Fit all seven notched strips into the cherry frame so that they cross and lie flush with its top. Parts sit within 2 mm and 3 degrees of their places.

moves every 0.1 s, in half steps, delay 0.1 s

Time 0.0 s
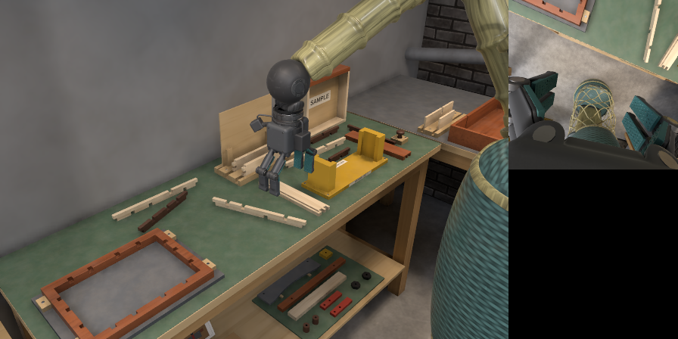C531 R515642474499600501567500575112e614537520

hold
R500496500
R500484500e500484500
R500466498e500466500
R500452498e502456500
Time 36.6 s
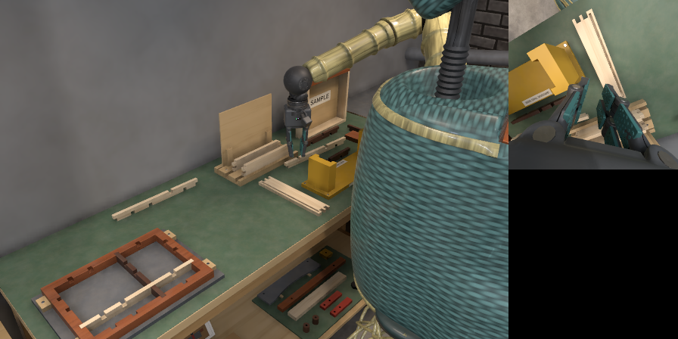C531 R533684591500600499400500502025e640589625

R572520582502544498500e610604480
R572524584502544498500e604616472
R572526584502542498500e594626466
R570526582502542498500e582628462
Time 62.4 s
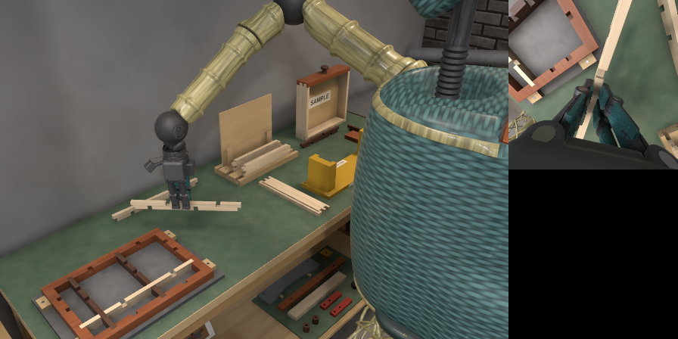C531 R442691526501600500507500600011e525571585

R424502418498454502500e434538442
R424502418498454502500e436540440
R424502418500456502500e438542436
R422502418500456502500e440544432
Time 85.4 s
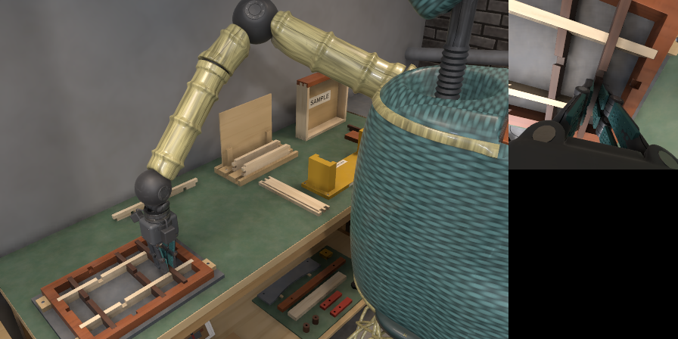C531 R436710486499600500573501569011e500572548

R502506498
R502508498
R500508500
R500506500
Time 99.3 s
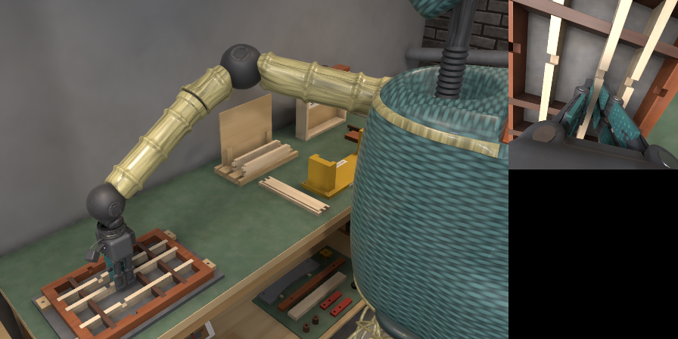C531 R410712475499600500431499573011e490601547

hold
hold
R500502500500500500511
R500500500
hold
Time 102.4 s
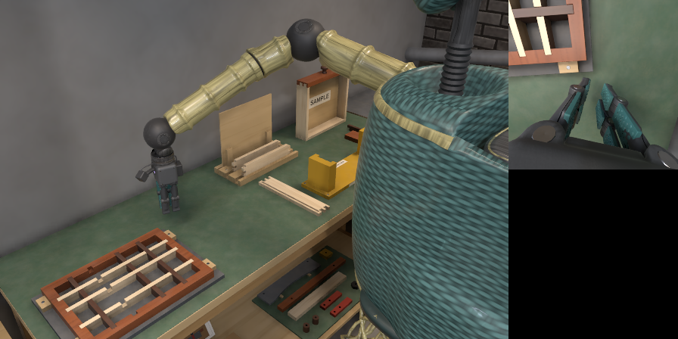C531 R435700543499600500464499593022e535594578

B500500444
B500500455
R498500498 B500500468
R496500496 B500500482
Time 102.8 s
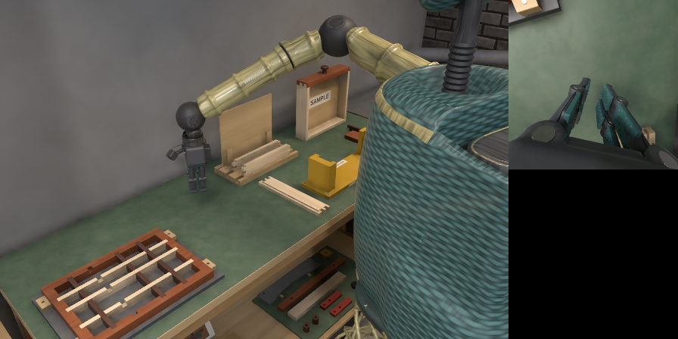C531 R453700567499600500479499598022e559594587

hold
R496500496
hold
hold
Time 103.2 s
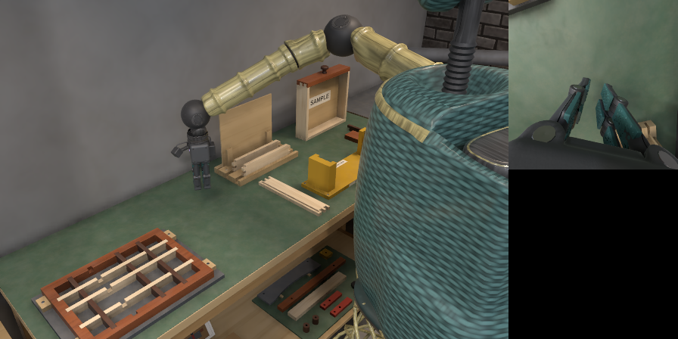C531 R454700570499600501481499598022e563594588

hold
R516494510500502500500
R536488522498506500503
R560478538498510500500e558476532
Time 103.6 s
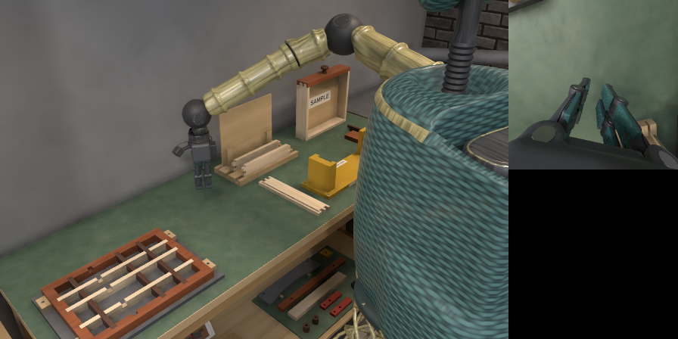C531 R456699571499600501482499598023e563593588

R576474548498514500500e574470538
R584470556496516498500e584470540
R588472556496516498500e588472538
R590482558496516498500e592478536
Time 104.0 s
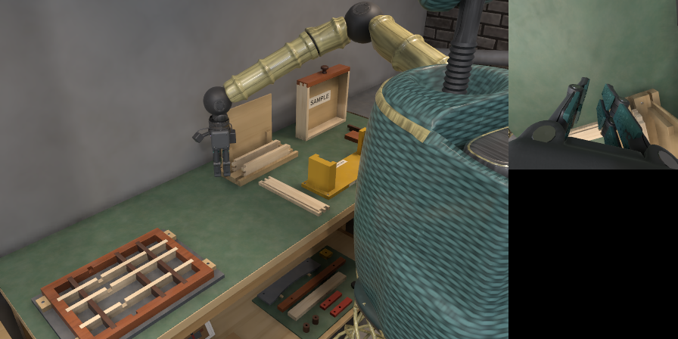C531 R473694581499600498492501600025e578587596

R592490558496516498500e590484534
R592496560496516498500e590488530
R594498562496516500500e592490528
R594500560496518500500e594492524
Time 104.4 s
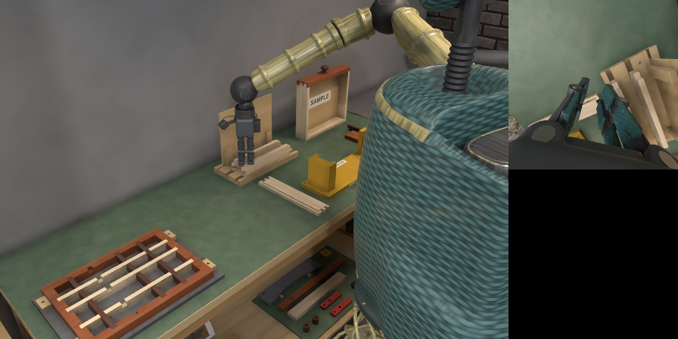C531 R492692594499600496504504600025e598583603

R592498558496518500500e590494520
R592502558496516498500e590498516
R590500558496516498500e590500514
R592500558496516498500e588500510
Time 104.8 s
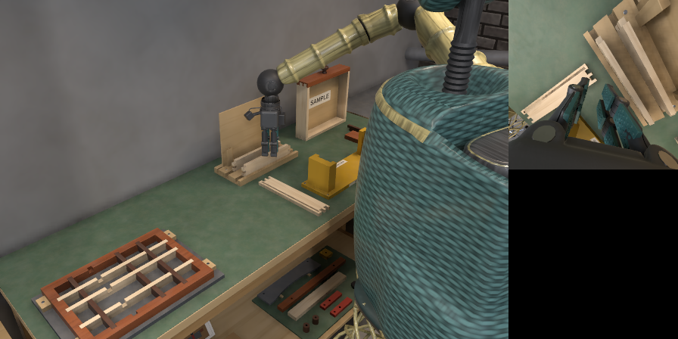C531 R513692607498600493517507598025e619582608

R592500558498516500500e590504508
R590500556498516500500e588506504
R590500558496516500500e586504500
R590500560496516500500e586506498
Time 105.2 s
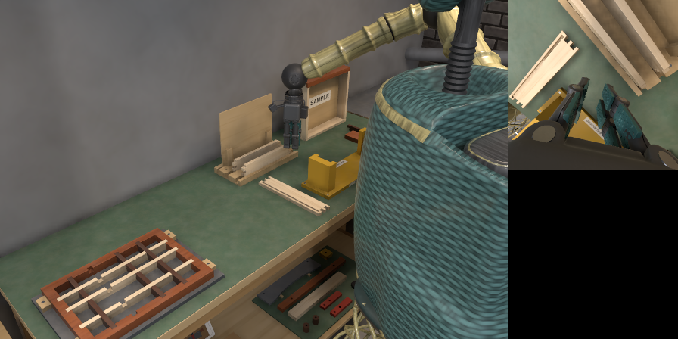C531 R533692620497600491529509595025e639582610

R590500560498518500500e584508496
R592502558498518500500e582512494
R592500558496516500500e580510490
R590500558496516500500e576510488
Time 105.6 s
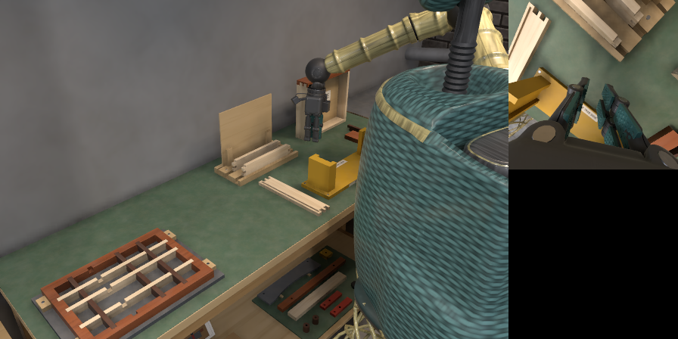C531 R552692632494599489541512591025e658584609

R592500560498516500500e574512486
R592500558498516500500e574514484
R590500558498516502500e568516484
R590500558498516502500e566514482
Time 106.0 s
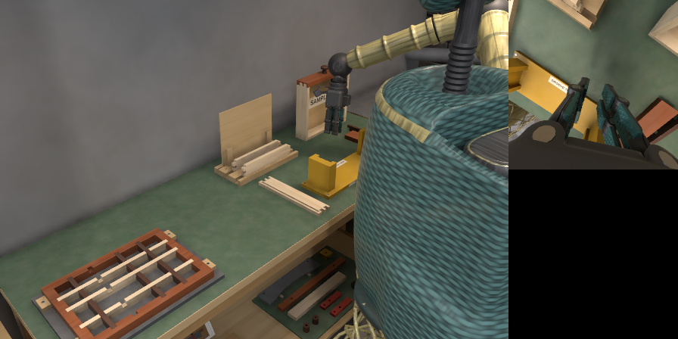C531 R572692646492599487551515585025e674587606

R590500558498516500500e560516482
R590500558498518500500e556516482
R590502558498518500500e552516482
R592500558498516502500e548514482
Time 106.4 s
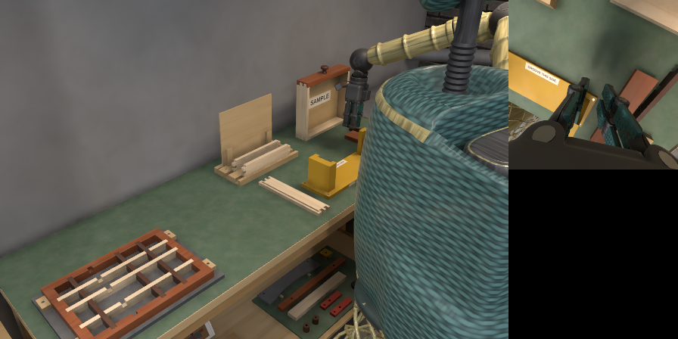C531 R592692658489598487561517577025e688591602

R590500558498516502500e542516484
R584500556498516500500e536518486
R578502550498514500500e530518488
R564508540498512500500
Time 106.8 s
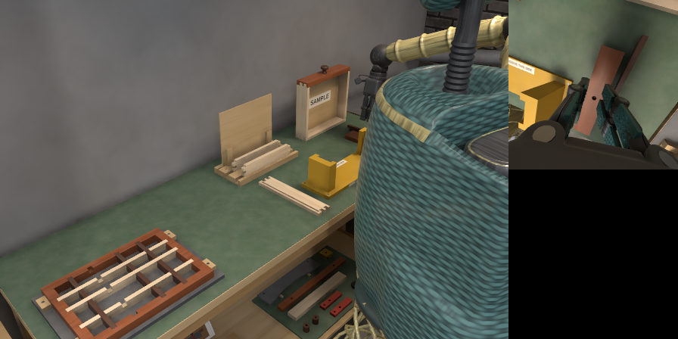C531 R611693671486598486570520569025e697595599

R550514530500510500500
R530522518
R514526508500502500500
R504526502
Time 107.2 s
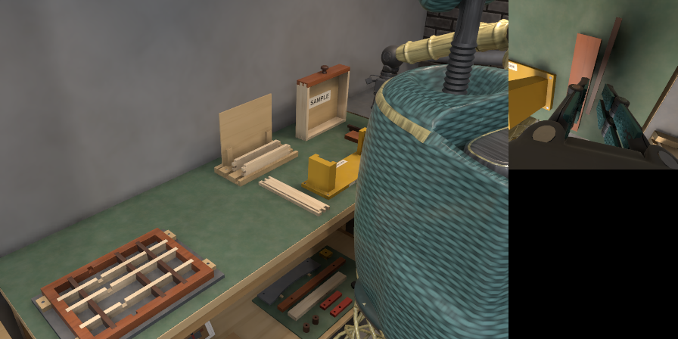C531 R621697677484598486573521565025e701598597

R500520500
R498510498
R496502498
hold
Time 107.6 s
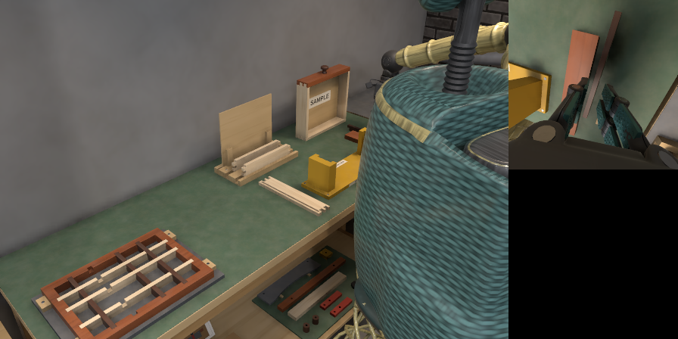C531 R621700677484598486574521564025e700599598

hold
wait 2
R500498498
R500496496
hold
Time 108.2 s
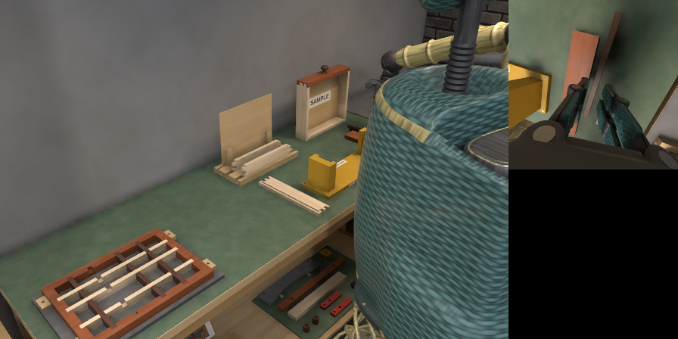C531 R621700677484598486574521564025e700599598

hold
R498500500
hold
hold
hold
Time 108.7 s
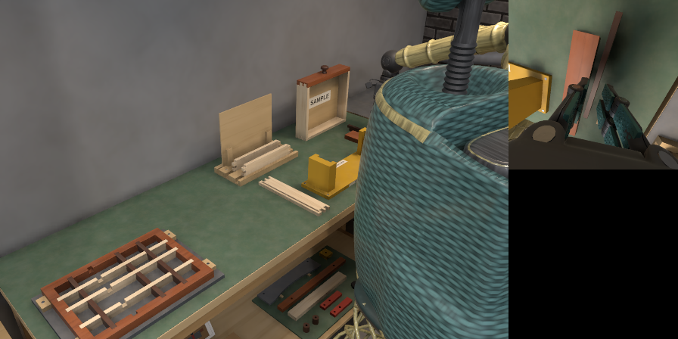C531 R621700677484598486574521564025e700599598

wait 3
R492506506
R486514512
R480518518e476516516
R480516522502500500500
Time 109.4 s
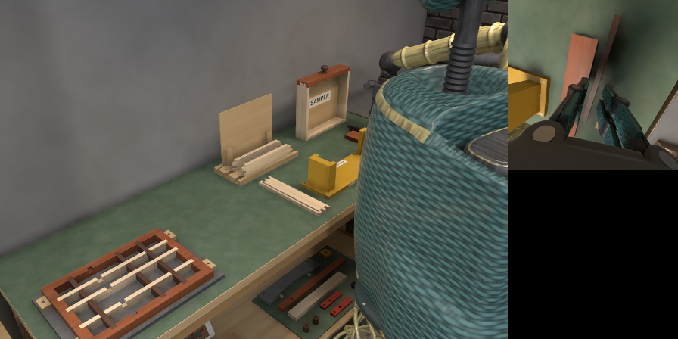C531 R619702679484598486574521564025e698600600

R480512524
R478512522
R476516520
R480524514
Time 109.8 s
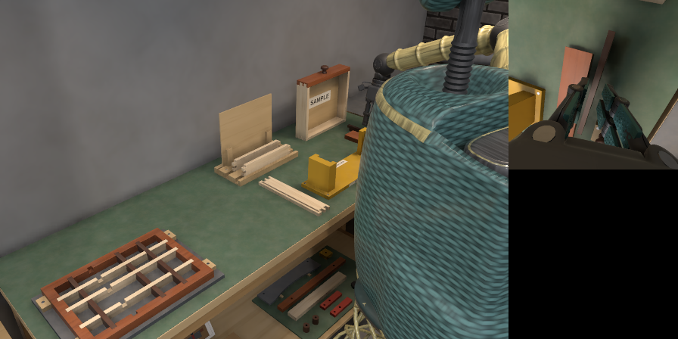C531 R615706684484598486574521564025e691602603

R486528506
R494530498
R496526494
R496518494
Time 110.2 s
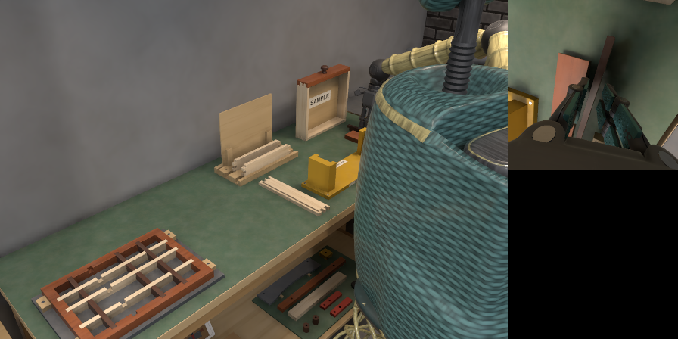C531 R612712685484598486574521564025e687605605

hold
R498502498
R500500500500500500475
hold
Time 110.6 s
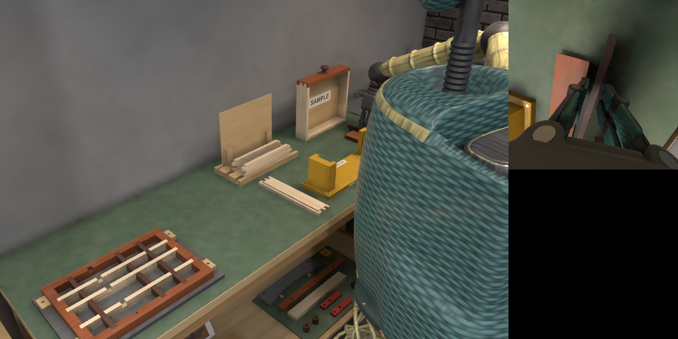C531 R612714684484598487574521564025e686606606

hold
R498498498
hold
hold
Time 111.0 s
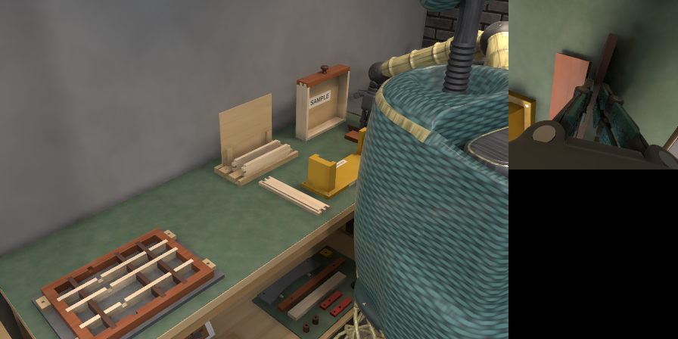C531 R612714685484598486574521564011e686606606

hold
R498480498e508496496
R494458496500496500500e510486494
R478436482500488500500e504470494
R456428468502482498500e498462494
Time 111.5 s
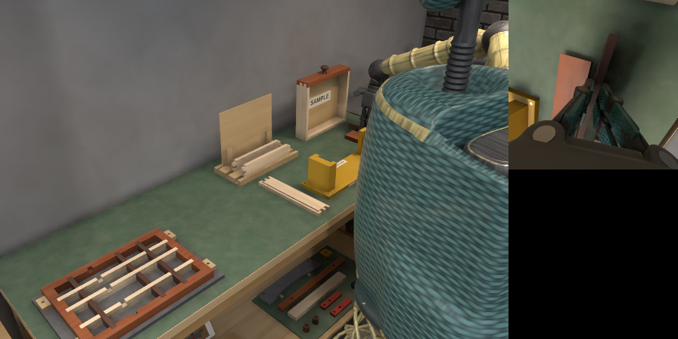C531 R612710684484598486573521565011e687605605

R438430454502474498500e488460498
R430436446500468498500e484462498
R428440444500468498500e478466502
R428442442500468498500e476468502
